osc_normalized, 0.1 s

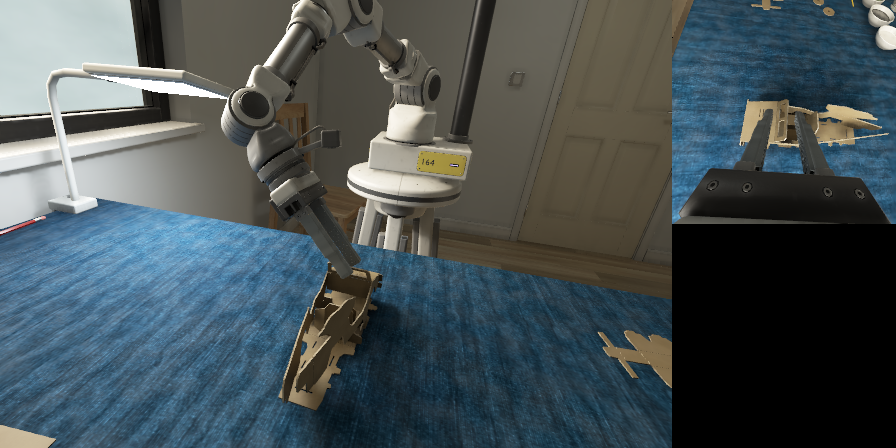R 632 -34 87, 10 66 -74, 99 -7 7, 32. Camera 1064 44 326, -90 -21 -38, -25 97 7

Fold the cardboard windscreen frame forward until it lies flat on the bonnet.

[-0.003, 0.000, -0.008, 0.000, 0.000, 0.000, 0.20]
